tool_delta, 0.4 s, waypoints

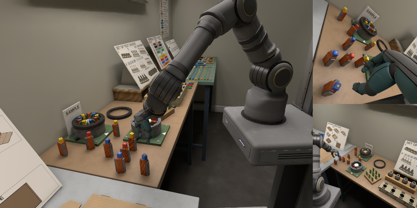R -55 328 527, 0 100 2, -57 -1 82, 17, tips 12 18 104, 13 60 105, 6 37 62. Base. Camera 1274, -2 38 92, 100 5 0

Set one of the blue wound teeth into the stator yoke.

R519479526501500478501t500500500m500500500
